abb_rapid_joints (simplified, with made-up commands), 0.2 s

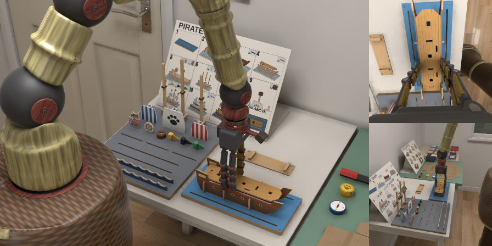R joints 15 37 36 91 -5 16 -111, 534 -136 66, 0 -3 -100, -98 -20 1, 57. Torso joints 407. Base. Camera -508 -922 1207, 59 55 -59, 67 -74 -2
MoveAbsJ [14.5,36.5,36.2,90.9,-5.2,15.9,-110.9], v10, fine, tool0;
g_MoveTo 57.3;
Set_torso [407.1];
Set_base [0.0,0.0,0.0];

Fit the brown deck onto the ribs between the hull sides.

MoveAbsJ [14.4,36.7,36.3,90.8,-4.8,15.6,-111.2], v10, fine, tool0;
g_MoveTo 48.0;
